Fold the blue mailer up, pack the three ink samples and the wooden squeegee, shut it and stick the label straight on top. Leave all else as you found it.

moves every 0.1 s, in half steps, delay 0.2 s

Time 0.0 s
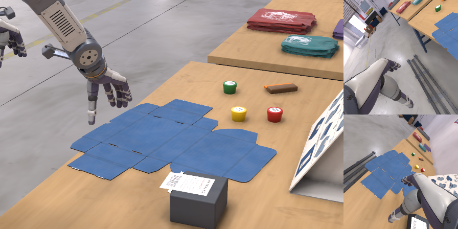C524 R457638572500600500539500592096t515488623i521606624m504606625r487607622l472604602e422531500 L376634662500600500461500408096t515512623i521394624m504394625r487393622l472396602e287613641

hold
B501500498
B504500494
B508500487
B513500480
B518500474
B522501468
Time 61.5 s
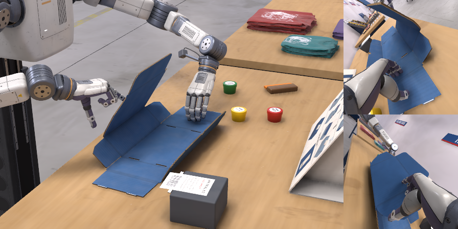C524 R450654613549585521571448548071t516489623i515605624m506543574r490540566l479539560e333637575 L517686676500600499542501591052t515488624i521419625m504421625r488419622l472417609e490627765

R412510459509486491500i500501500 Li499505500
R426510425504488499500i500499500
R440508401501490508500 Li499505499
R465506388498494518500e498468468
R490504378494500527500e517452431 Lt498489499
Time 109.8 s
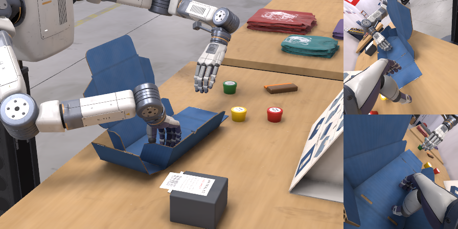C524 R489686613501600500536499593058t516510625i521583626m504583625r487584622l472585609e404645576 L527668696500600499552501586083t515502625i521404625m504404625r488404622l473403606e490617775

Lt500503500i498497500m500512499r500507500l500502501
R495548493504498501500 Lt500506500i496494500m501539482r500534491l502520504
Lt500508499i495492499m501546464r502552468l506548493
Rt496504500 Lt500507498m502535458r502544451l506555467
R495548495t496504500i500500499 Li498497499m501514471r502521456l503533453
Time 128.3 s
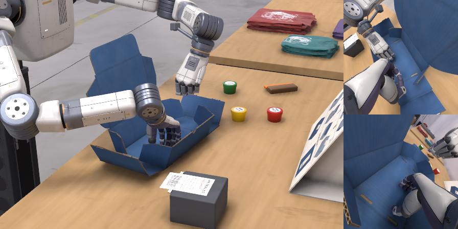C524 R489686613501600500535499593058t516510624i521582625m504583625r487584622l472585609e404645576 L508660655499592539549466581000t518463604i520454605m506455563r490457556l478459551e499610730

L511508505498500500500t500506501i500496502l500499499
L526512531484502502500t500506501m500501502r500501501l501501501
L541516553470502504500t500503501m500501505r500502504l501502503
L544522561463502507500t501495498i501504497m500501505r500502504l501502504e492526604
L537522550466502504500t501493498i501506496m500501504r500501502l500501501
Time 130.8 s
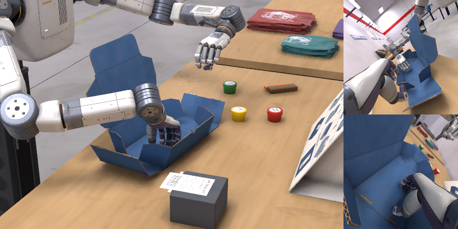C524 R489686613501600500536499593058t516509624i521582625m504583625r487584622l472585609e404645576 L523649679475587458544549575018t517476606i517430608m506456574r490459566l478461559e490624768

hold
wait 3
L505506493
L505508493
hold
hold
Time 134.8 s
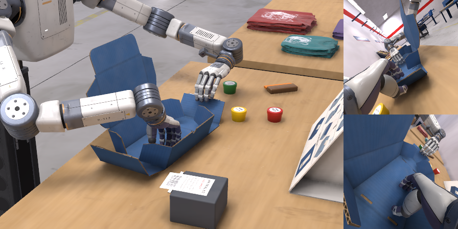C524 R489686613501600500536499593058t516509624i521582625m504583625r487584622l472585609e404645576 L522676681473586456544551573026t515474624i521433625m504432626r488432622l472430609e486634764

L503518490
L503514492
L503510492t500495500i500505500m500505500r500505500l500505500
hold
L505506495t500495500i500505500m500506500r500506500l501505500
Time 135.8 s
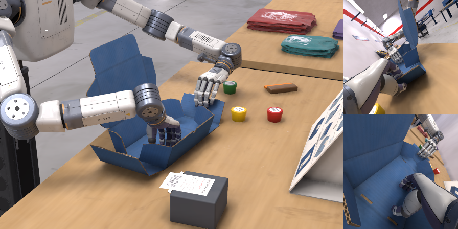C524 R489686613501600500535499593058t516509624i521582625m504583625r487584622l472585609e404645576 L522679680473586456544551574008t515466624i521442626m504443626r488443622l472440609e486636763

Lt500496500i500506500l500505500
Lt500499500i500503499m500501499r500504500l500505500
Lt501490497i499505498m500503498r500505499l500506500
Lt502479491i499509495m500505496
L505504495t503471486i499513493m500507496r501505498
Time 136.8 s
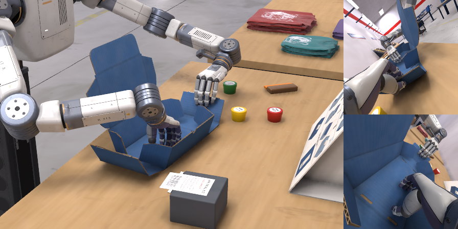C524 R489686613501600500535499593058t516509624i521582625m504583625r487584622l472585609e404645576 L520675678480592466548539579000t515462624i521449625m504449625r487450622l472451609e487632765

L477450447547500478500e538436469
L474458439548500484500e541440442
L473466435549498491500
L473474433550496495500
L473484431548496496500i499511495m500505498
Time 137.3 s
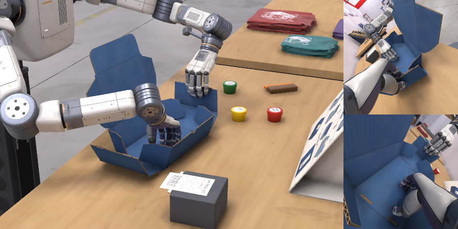C524 R489686613501600500535499593058t516509624i521582625m504583625r487584622l472585609e404645576 L514663667497600506552497585000t515462624i521450625m505450625r487450622l472450609e496617755

L470492429544494494500
L470500429542494494500
L474504439533494494500
L482508452524496495500
L492508471512496498500
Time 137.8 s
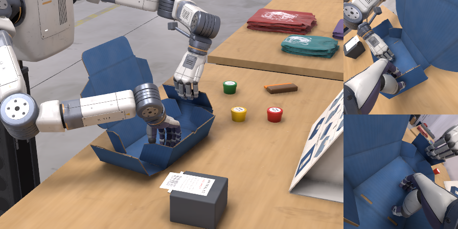C524 R489686613501600500535499593058t516509624i521582625m504583625r487584622l472585609e404645576 L506660653503591541548462579000t515463624i520450625m504450625r487451622l472449610e499609728

Lm500504498l499503499
hold
hold
L513506504494498503500
L518504518489498506500
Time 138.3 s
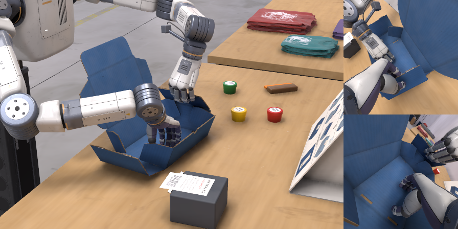C524 R489686613501600500535499593058t516509624i521582625m504583625r487584622l472585609e404645576 L504660650504589546547458577000t515463624i520450625m504450625r487451622l472449610e499608723

L529506536479498509500e507508572
L535508550469498510500
L538512558463500509500
L538516556461500507500
L530518542467500506500
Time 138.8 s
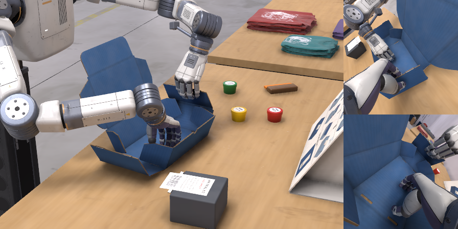C524 R489686613501600500535499593058t516509624i521582625m504583625r487584622l472585609e404645576 L510661660499596527550477583000t514463624i520450625m504450625r487450622l471449610e499612741

L522516527474500503500t503478491i500508497m500503499r501504498l500503499
L514512512t501492497i500503499m500501499r501502499l501501500
Lt500501500i500499500m500499500r500499500l501499500
Lt500503500i500497500m500497500r500497500l501498500
Lt500504500i500494500m500495500r500497499l500496500
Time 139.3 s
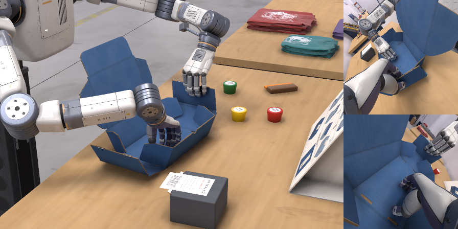C524 R489686613501600500535499593058t516509624i521582625m504583625r487584622l472585609e404645576 L514663667497600509551494586000t514464624i520449625m504449625r487449622l470449610e497617754

Lt501516499i500482500m500481500r500484500l500479499
Lt501514500m500484500r500486500l500481500
Lt501509500i501488501r501491499l501487499
Lt500500501r501493500l502495499
Lt500498500
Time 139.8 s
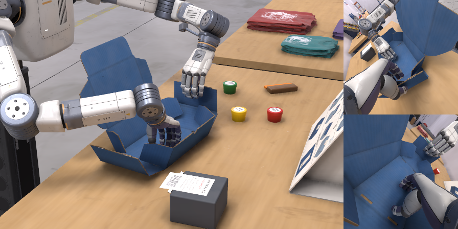C524 R489686613501600500535499593058t516509624i521582625m504583625r487584622l472585609e404645576 L513663667497600509551493586032t515479624i520431625m503431625r487434622l471429610e497617754

R495544493 L505502495r500496500l501499500
R495528495 L507492493
R493502493 L507480491
R493460491 L506458483496502503500
R492414487506502497500t500502500i500497500m500498500r500493500l500493500e492468471 L498440472492504501500
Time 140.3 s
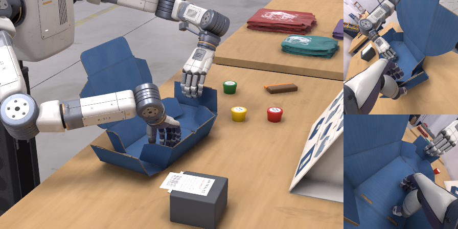C524 R489686612500600501535500594056t515511624i521582625m504583625r487584622l472585609e404645576 L514660666497600509551494586032t515477624i521430626m503431625r487429621l473427609e497616754

R480388470509506495500t501511499i500493500m500496500e477462461 L490438453484508502500
R463392448515510492500t500504500i500496500m500496500r500496500l500497500 L483456430480514501500
R450408428521512491500t500511500i500488500m500488500r500489500l500490500 L477494414484516500500
R445418417525514491500t499508500i500495500m500488500r500495500l500495500 L470532407492518497500t500505500i500494500m501494500r500494500l500494500e500512423
R440434413525512491500t500503500i500495500m500495500r500495500l500496500 L467568420499514496500t500510500i500490500m501489500r500490500l500490500
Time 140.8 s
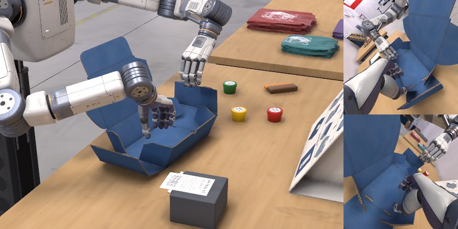C524 R482663603505599510541489591042t515518624i521575625m504576625r487575622l472577609e395637567 L512650652496600498558504581031t515477624i521430626m503431625r487429621l473428609e499614744

R434450414525512489500t500503500i500497500m500496500r500497500l500497500 L470590437503512496500l500491500
R428488413526510486500t500503500m500499500 L474608459m500495500
R424526415528508486500t501515497i500492498m500495499 L484610474
R431550424524506487500t500503500i500497500m500499500 L492602487
R446556445519504489500t501509498i500494499m500497499 L497584494e486532488
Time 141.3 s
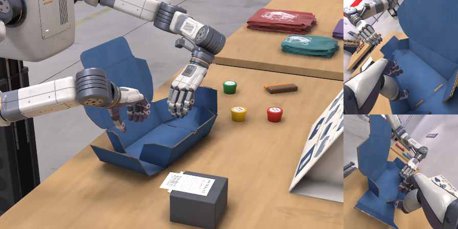C524 R466654582518593531546464581024t515528624i521567625m504567625r487568622l472570609e372634561 L505672638498600499565502576051t515486624i521420626m504420625r487420621l473417609e495623730

R471556476511502494500t499494502i500503501m500501501 L498558498
R494554503506500497500 L500538500
R510552517t499493501 L500526502
R513548520t500497500m500501500 L500526502
R510538517 L500528500
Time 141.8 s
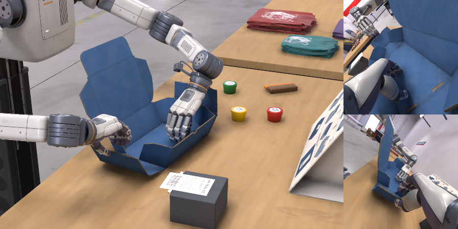C524 R460667577524588540545453576025t515527625i521567625m504567626r487568622l472570609e365639565 L504686637498600499565502576051t515487624i521420626m504420625r487420621l473417609e493629728

R508528511t500506500i500495500m500494500r500495500l500495500 L500536502
R506516503t500505500m500494500 L501538504
Rt500505500i500495500m500494500r500495500l500494500 Li500499500
Rt500504500i500495500m500494500r500495500l500494500 Lt500497501m500499500
Rt500504500i500495500m500494500r500495500l500494500 Li500498500
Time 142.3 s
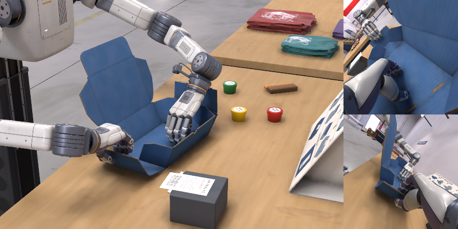C524 R461673580524589540545454576016t515531624i521562625m504562626r487563622l472565609e366642566 L504686636499600499565501576053t515489624i521421625m504420625r487420621l473417609e492629727

Rt500504500i500494500m500494500r500495500l501494500 Lt499496501
Rt500505500i500494500m500494500r500495500l501494500
Rt500505500i500494500m500494500r500495500l500494500 Lt499496501m499499500
Rt500505500i500495500r500494500
Rt500505498i500497498m500498498r500492500l500494500 Lt499496501i501498500
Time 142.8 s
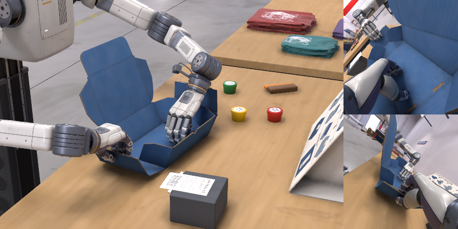C524 R461673580524589540545454576002t515537625i521554626m504553626r487556622l472555610e366642566 L504686636500600499565501576053t515488624i521420625m504420625r487420621l473417609e492629726

Rt502516494i499492496m501495497
Rt503526488i499488494m501493495r501496498 Lt499495500
R506502499500500502500t503528486i499488494m501493496r501494497 Li500498500
R511494505495500507500t503528487i499487494m500492496l501498499e501486490 Lm500499501
R516484514485500510500r501495498 Lt498495500m501499501
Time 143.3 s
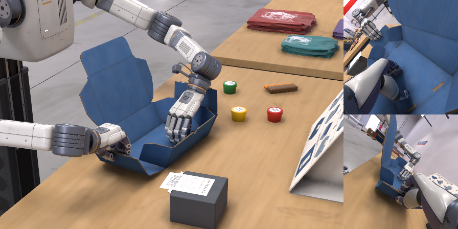C524 R461673580524589540545454576000t515539624i521551625m504552625r487551622l472550610e366642566 L504686636500600500565500576053t516488625i521420625m503419625r487420621l473417609e492629726

R522472525472500518500i500488495
R529464535465502523500m501493497
R534462544461500527500 L501538506499502504500t498494500i500498501
R537466548464500531500
R539474549468500534500 Lm501500501
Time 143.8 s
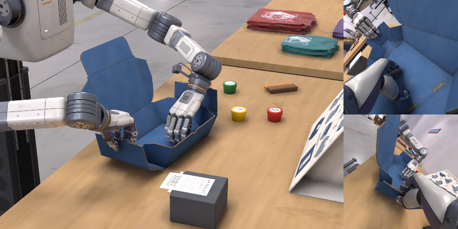C524 R465664587507599513549485586000t515538624i523550625m504551625r487550622l472550609e372635561 L504686636500600499565500576053t516488624i521419625m504419625r487420621l473417609e492629727

R541478551471502536500 Lt497494500
R541484553473504538500 L501538504t497493500
R544490555475506538500
R544498557474506536500
R542504555476506533500 Li500499500
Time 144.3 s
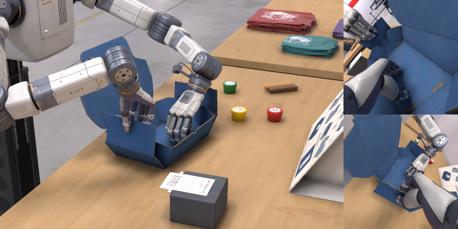C524 R473659600477596487550523584000t515538624i523550625m504550625r488550622l473551610e398631564 L504686636500600499565501576053t516488624i521419626m504419625r487420621l473417609e492629726

R536508544479504525500 Lt496493500m500500501
R526508531486504518500 Lt496492500
R516508516493504509500 Lm499500500
hold
R506506499502502502500 Lt496492500
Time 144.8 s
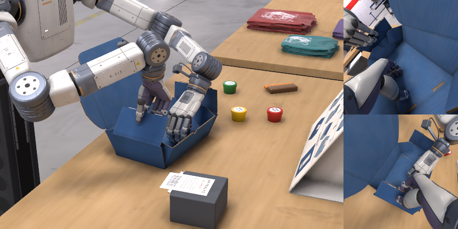C524 R478659608462589474546543578000t515538624i523551625m504550625r488550622l473551610e416629572 L504686636500600499565501576053t516488625i521419626m504419625r487420621l473417609e492629726

Li500499500
hold
R501504490506502497500 Lt496491500m500501501
R493504479511502490500t505529487m501495498l499497499
R481504460520500481500
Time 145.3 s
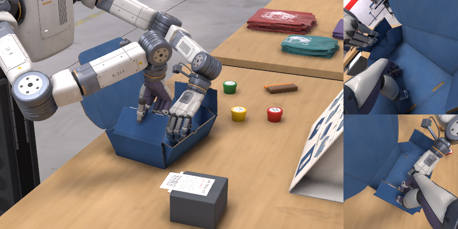C524 R477659607463590476546540579000t515538624i523551625m504550625r488550622l473551610e415629571 L504686636500600499565500576053t515487625i521419625m504419625r487420621l473417609e492629726

R470504441528498470500 Lt496491499m500501500
R461510431535498461500
R458518429535500457500m500495497r501495497l501496499
R463522436531500458500 Lt495491499i501500500
R473520449522502467500l503495498
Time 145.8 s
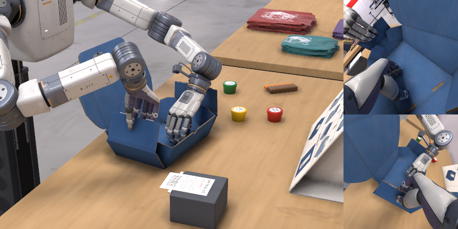C524 R469661594491600499551506586000t515538624i523550625m505551626r487551622l471551610e391632562 L504686636500600499565500576053t515488624i521419625m504419625r487420621l473417609e492629727

R486514468513502478500t502515495i498494498m500497499r500497499l502498499 L503528504t495490499m500502500
R498510482t499500500i500501500m500499500r500500501l500501500 L503508504
R503498492t500498500i501503500m500502500r500502500l499504501 L503472504i500501500
R503482496t500496500i501505500m500504500r500504500l500503500 L502426502498500502500e517466518
R495462493504500497500t500490499i501513501m501511500r500514499l500514500 L505382505496496503500t502502500i500502500r500501500l500501500e524448525
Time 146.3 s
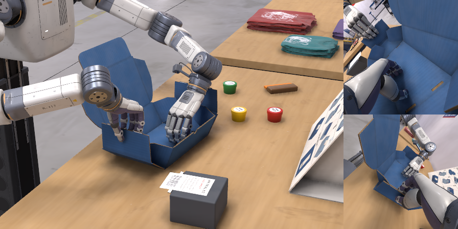C524 R467663588504600507551492586002t515535625i523552625m504552626r487552623l471553611e376633561 L505683637499600500565501576044t511479624i521419625m504421625r487420621l473417609e493629728

R486448486511500492500t500478499i500523501m500521500r501522500l500523499 L506370515494490503500t504506501i500501500e525446533
R478456473522500487500t500481500m500523500r501523499l500525499 L511374525495486505500t504507501e520452544
R472480457536500479500t500488500i498515499m499516499l501515499 L516378530493484507500e516456548
R465502446547500474500m499508499r500507499l501508499 L522398545487484510500e510472563
R460512441552500469500i498503500 L531424568482488515500e499494583
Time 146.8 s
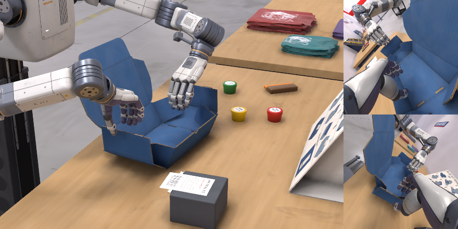C524 R464653584512597521549475583047t515515624i523576626m505577626r488577622l472579610e370630559 L507655641497600495558506581049t515485624i521420625m504421625r487420621l473418609e498616737

R463522446549500471500m500501500 L539456596476492517500e489514596
R470532456541500474500 L550478616470494520500e476524608
R480548470530500482500 L553500622467496523500e467532603
R488564485517500492500 L551516622463496525500
R498566502508500497500 L543538609461498525500
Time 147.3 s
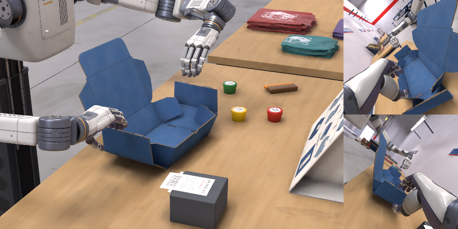C524 R456659573533577555539436566051t515514624i521579626m504579625r488580621l472582609e362639565 L516643664483595472549532581050t515485624i521420625m504421625r487420621l473418609e494619761

R508558513 L537566598457498526500
R513540520 L528588575463500523500
R513522520 L516598548474500516500
R508510513 L505592520487500508500e487536481
R503504506 L493578495
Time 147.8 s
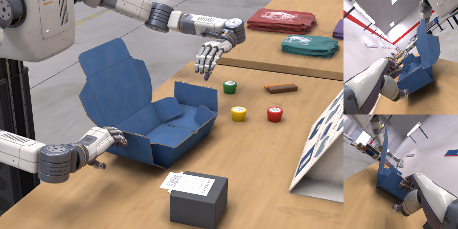C524 R458670576534574558538433564051t515514624i521579626m504579625r488580621l472582609e365645569 L524658685467576444539565565050t515485624i521421625m504421625r487420621l473418609e485633769

L487554481500502502500
L487532478
L492512483
L495504491
hold
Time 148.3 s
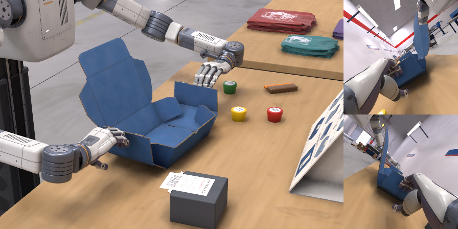C524 R458671577534574558538433564051t515514624i521579626m504579625r488580621l472582609e365645569 L522670682465574442537567564050t515485624i521421625m504421625r487420621l473418609e484638765

hold
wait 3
R498500500 L500498502
R496498503 L497496504
R496498503 L495496505
hold
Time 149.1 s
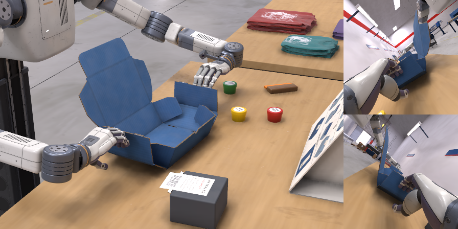C524 R458671577534574558538433564051t515514624i521579626m504579625r488580621l472582609e365645569 L521670682465574443538567564050t515485624i521421625m504421625r487420621l473418609e484638766

hold
R500500500
hold
L500500500
R510502513502500500500 L492504487498498500500
R527508533506498497500 L482510468494498501500
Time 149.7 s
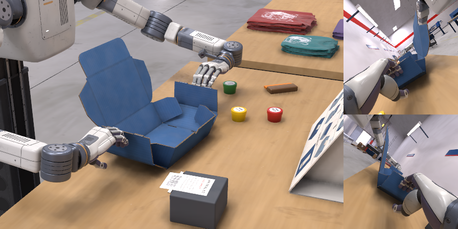C524 R457670577534574558538433564051t515514624i521579626m504579625r488580621l472582609e364645569 L521670682465574443538567564050t515485624i521421625m504421625r487420621l473418609e483638766

R541510547507498495500e526520515 L471514451492498503500
R543512553507498495500 L471514447491498505500
R539504551505498495500 L469508448m500499500
R533494550i500501500 L469496450496500501500e496510488
R528486547 L472486453e501502494
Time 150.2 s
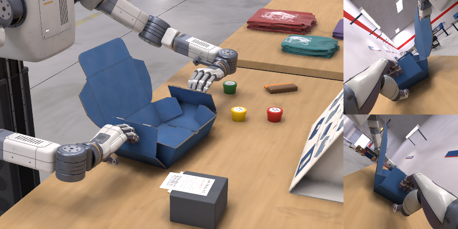C524 R466672588536570562535428561050t515514624i521579625m504579625r488580621l472582609e370650573 L515672671464570438535572561050t515485624i521421625m504421625r487420621l473418609e481643763

R526484543 L474484457e501502494
R524482541 L476484459e501504490
R523484539504500499500 L477486461498500502500e498506488
R521494536i500501500 L479494464496500503500e498508486
R518504532 L482504468
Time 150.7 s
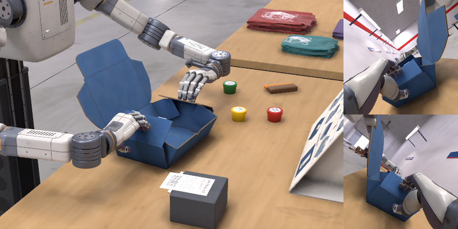C524 R472668599536569563534428560050t515514624i521579625m504579625r488580621l472582609e373652575 L508668660464569437535572560050t515486624i521421625m504421625r487420621l473418609e481644760

R515514524494500503500 L487514476506500497500m501500501
R511522519483500508500 L489522481517500490500
R505520509481502511500m500500501 L494520489517500490500t500498500m501503500
Ri500499500 Lt500496500i500502500m500503499r500504500l500505500
R500512500m500495500 Lt501492499i500506500m500506499
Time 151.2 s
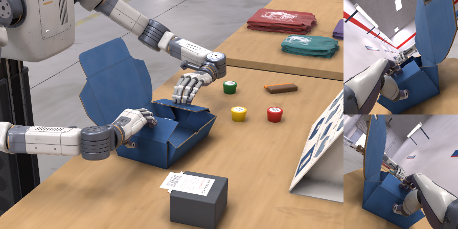C524 R475670604534574558537433565054t515514624i521581625m504584626r488580621l472582609e375652575 L505670655467574442538567564054t515486625i521419625m504415626r487420621l473418609e482643758

Rm500493500 L502510502m500506499
R502510500i500497500m500491499 Lr500501500
Ri500496500m500490499
Rm500489499 Lt500497500
Rm500489498 L500514498514502496500
Rm500488498 L495524493531504492500
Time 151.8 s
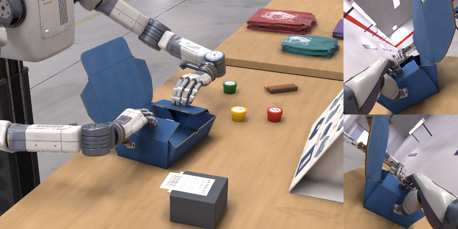C524 R475670604534575557537434565054t515514624i521580626m504584626r488580621l472582609e375652575 L505670655467575442538567564049t515482624i521419626m504416626r487423622l473423609e482643758

Ri500497499m500489498 L495532491541506491500t500498500i499506500
Rm501491499 L499534494540508495500r500501500
Ri500501500 L502534502530506498500t500506501i500504500m500508500r501501500l500495500
Lt500506500i500505499m500510499
Ri500502500 L500540502514502500500i500506499m500513500
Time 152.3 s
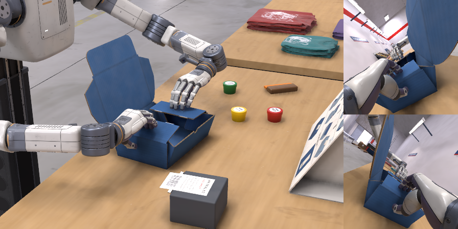C524 R475670604534575557538434565048t515514624i521577625m504577625r488580621l472582609e375652575 L504671653469586459544551574050t515480624i521417626m504412625r487419621l473423609e487637754

Ri500501500m500496500 Lm500515500r500503501
Rm500497500 L498538502i499508499m499517499r500504501
Lm499519499
Rm500497500 Li499508500m500520499r500504502
R506504497500500500500m500498500 L506504497500500500500i500508500m500521498
Lm500522498
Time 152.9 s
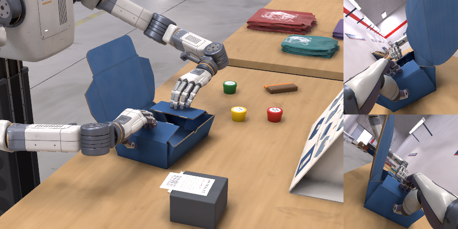C524 R475670604534575557538434565049t515514624i521579625m504577625r488580621l472582609e375652575 L504670653469587461544550575054t515485624i521419625m504413625r487419621l473418609e487637754

Rm500499500 Li500505500m500521497
Li500498501r500499499
Li500495500r500498499
Rm501500500 L505522507510498501500m500514496
R502504500500500502500m500501500 L506544511518498502500m500513496
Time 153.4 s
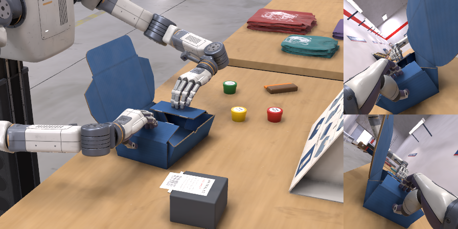C524 R475670604534575557537434565049t515514624i521579625m504577625r488580621l472582609e375652575 L504669652469586459545551573047t515485624i521423626m504422626r487421622l473418609e487637754

L504560516522500501500i500499500
Rm500501500 L504560514520500501500
Rm500501501 L502556512
Rm500501501 Lm500523498
Rm500501501 Li500503500m500525498r500504500
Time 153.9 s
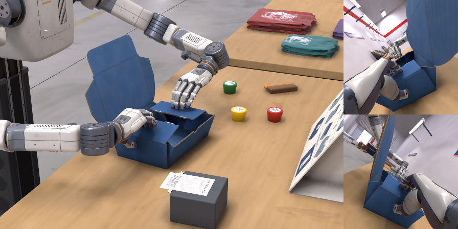C524 R475670604534575557537434565050t515514624i521579625m504578625r488580621l472582609e375652575 L505670653468587462544548576054t515485624i521418625m504414624r487417622l473418609e488637753

Li500504500m500526498r500505500
R506502497502500500500 L499552506m500527498r500506500
R503496496504500499500m500501500 L496552503i501505500m500529497r501507500
R503492494508500497500 L494552499m500530497
R501490492508500497500 L494552497i501505500r501506499
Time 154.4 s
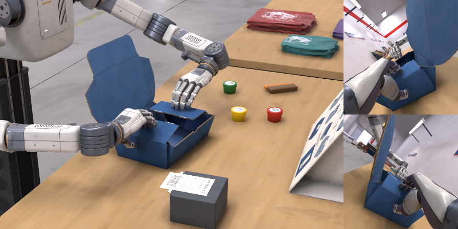C524 R475670604534574558537433564050t515514624i521579625m504579625r488580621l472582609e374653575 L505670653468587462544549575054t515485624i521419625m504414624r487418622l473418609e488637753

R503494494508500497500 L493552495
R505498495 L493552495i500502501
Rt500501500 L493554493i500500501m500524498
L493554493i499499500m500522499r500498501
L493554495i499498500r499497501
